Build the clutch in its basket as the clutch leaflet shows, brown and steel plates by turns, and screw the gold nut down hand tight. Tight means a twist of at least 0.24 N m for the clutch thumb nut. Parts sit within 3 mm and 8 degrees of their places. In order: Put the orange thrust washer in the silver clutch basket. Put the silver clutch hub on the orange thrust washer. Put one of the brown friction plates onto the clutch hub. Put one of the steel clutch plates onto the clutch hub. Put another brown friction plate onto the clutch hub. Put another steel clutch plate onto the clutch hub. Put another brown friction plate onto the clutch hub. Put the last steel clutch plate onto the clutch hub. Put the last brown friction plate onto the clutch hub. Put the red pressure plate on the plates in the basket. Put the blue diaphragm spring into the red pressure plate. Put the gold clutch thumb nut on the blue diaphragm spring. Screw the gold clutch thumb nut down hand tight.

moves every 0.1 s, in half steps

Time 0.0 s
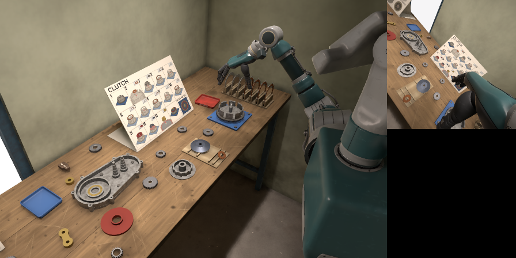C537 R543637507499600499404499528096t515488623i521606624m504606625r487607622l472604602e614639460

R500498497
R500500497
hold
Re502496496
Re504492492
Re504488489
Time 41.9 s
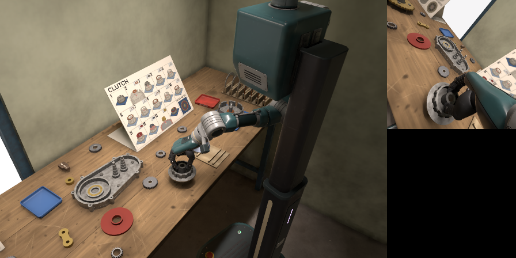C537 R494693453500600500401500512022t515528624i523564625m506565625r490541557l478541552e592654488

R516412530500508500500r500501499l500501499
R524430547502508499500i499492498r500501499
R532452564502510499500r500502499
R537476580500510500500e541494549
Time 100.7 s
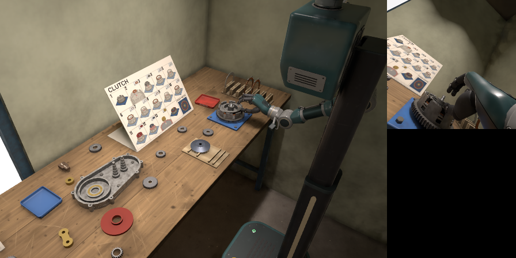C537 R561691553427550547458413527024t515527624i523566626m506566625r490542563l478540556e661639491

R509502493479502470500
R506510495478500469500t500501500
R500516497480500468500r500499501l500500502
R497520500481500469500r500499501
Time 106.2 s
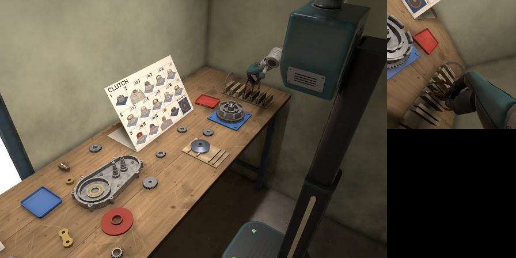C537 R584684600521593531418500557000t515538624i524553626m506553626r490541565l479539559e661633523

Rt501514495m499493496
Rt501514495i498492497m500492496r500500497l501500497
Rr500500497
Rl500500498
Ri498492497r500500497l500500498
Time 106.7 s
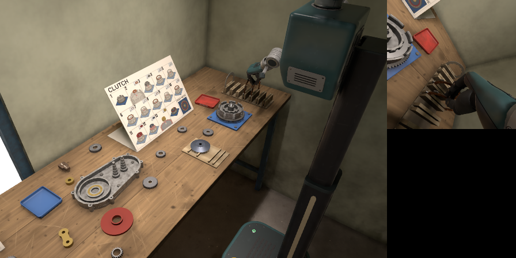C537 R584684600521593531418500557000t515539624i524552626m507552626r490540561l479539555e661633523

R500496497
R500484497r500500497l500501498
R499468496
R497452487502500503500
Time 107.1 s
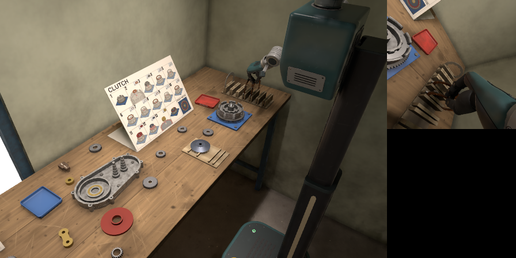C537 R584681600521593530418500557000t515539624i524552626m507552626r491540558l479540553e662632524

R491444476505498506500t502514495r499501499l500501499
R483446452507496515500
R474452429510496523500
R469462412512496529500r500501499l500501499
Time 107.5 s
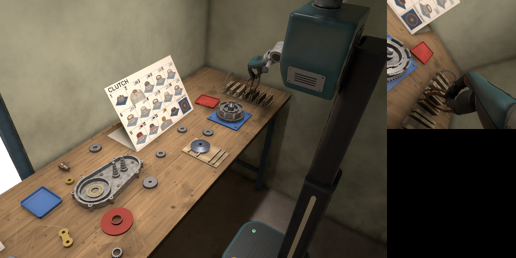C537 R580670591511593535417489555000t516539624i524552626m507552626r490541557l478541552e665632517

R467470412513494530500
R468482423513492533500
R473494437514492535500r500502499
R475502446514492535500
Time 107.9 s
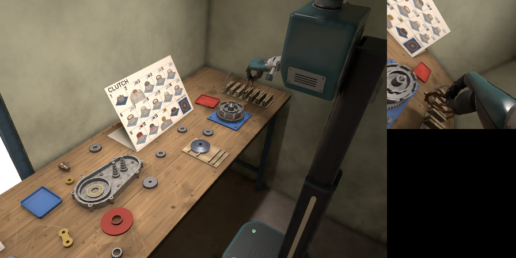C537 R573666576488589544420464549000t516539624i524552626m507552626r490542556l478542551e667635496

R476506450514492535500
R477508452514492535500
R477508452516494536500
R477508454516492536500
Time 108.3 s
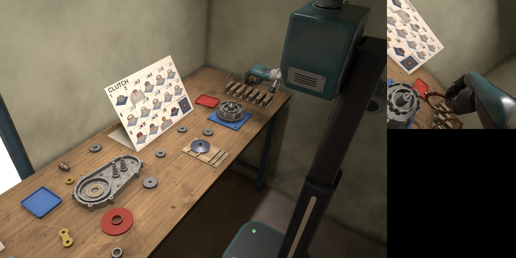C537 R567667566464577552430441540000t516539624i524552626m507552626r490543556l478542551e666634480

R479512458516492536500
R484516467514492535500
R489520476514492535500
R491522482516492536500
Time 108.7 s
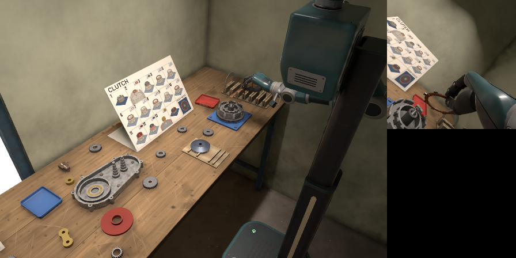C537 R564669559444560557446421529000t516539624i524552626m507552626r490543556l478542551e664635474

R493522485516492536500
R493522485514492535500
R493524485514492535500e477522533
R493524485514492537500e478524550
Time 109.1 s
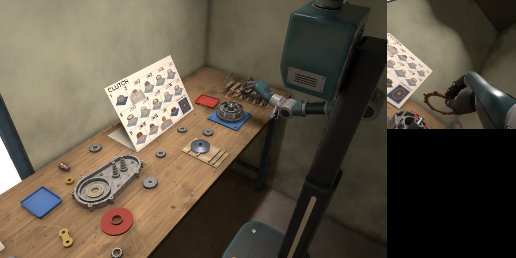C537 R562673556428537559467407518000t516539624i524552626m507552626r490543556l478542551e659639478

R492526486514492535500e476526560
R494530489513494530500e467528552
R495534491510496525500
R495532491508496517500
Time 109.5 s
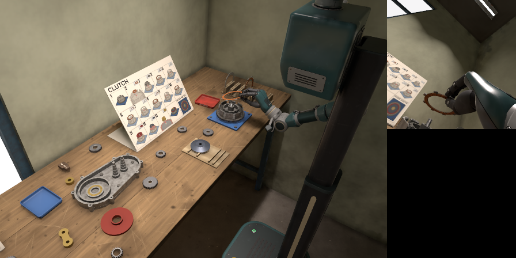C537 R561679554420514558488401508000t516539624i524552626m507552626r490543556l478542551e652644487

R495528494503498508500e474514525
R498518497
R500506500500500500500
R499500498
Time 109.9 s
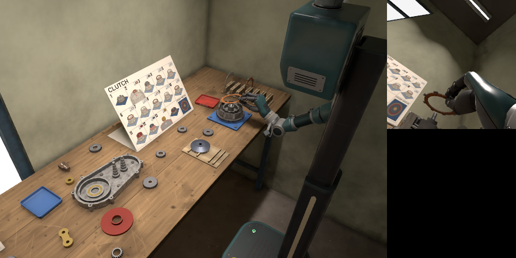C537 R561683553419510557492401506000t516539624i524552626m507552626r490543556l478542551e649646491

hold
R499502498
R497510500
R496518498500498497500
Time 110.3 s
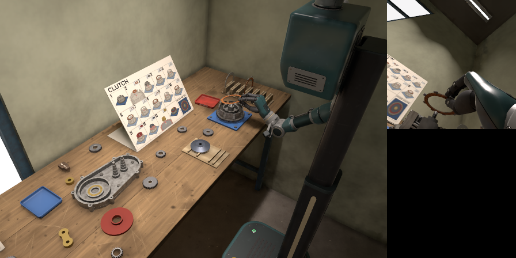C537 R560684553419511557491401506000t516539624i524552626m507552626r490543556l478542551e648646491

R496528498
R496534498500498497500
R496532498500498497500
R499526498
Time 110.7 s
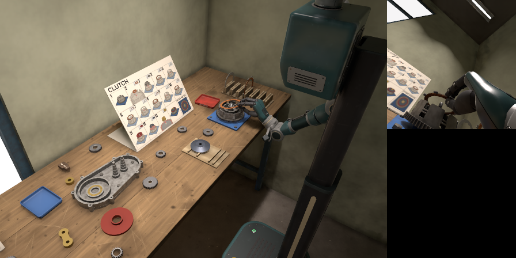C537 R560690553418512556489401506000t516539624i524552626m507552626r490543556l478542551e644648493

R499518498
R499512498
R499506498
hold
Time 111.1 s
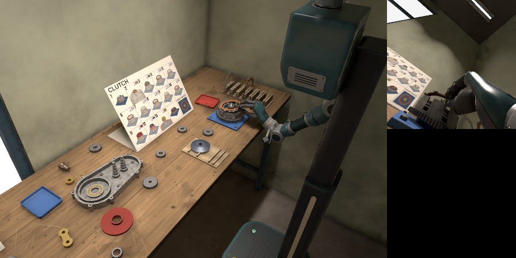C537 R560693553418512556489401505000t516539624i524552626m507552626r490543556l478542551e642649494

hold
hold
R497498500498500497500t501507498i499496499m499496498
R497496500495500494500t500501500i500499500m500499500
R497492500491500489500t500499500i500501500m500501500
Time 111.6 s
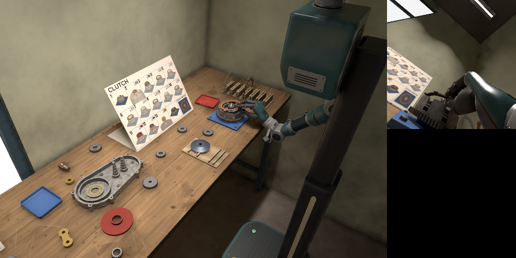C537 R560692553418515556487401507000t515538624i524552626m507552626r490543556l478542551e644648494

R497490500488502484500t500499500i500502500m500502500
R497490500486502483500t500498500i500503500m500503500
R497490500489502483500t500498500i500503500m500503500
R497490500490502485500t500492500i500511500m500510500r500498504l501498502
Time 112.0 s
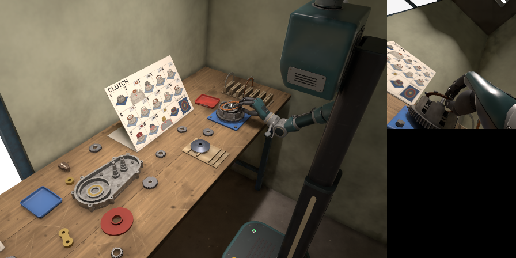C537 R560691553421529555476404516005t515535625i524555626m507555626r490543556l478542551e651645490

R499492498489502486500t500491500i500511500m500511500r500499503l500499503
R503494498489500486500i500508500r500498507l501498506
R506496495488500484500t500496500m499503500r500500504l500500504
R509498493486500478500r500500504l500500502
